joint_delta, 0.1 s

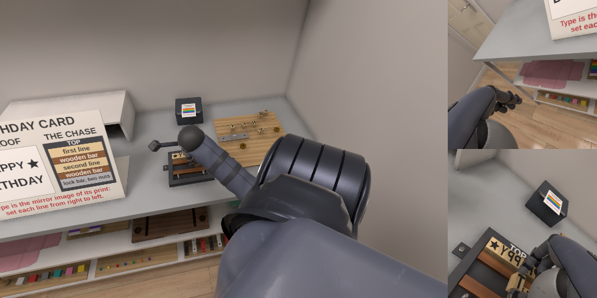R joints -3 19 14 117 -3 -89 40, 436 -430 63, 1 1 -100, 66 -76 0, 11, tips 15 29 124, 15 65 125, 7 45 63, -10 42 56, -22 42 51. L joints 57 46 -70 95 38 -62 54, 611 227 99, 0 0 -100, -100 0 0, 96, tips 15 12 123, 21 -106 124, 4 -106 125, -13 -107 122, -28 -104 102. Torso joints 794. Base. Head -60 48. Camera 89 -68 654, 33 -58 -75, -87 -50 0

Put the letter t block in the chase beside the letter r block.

R495498500498498508501489t501511497i502490497m500500500r500499500l500500500 B500500500 E500500
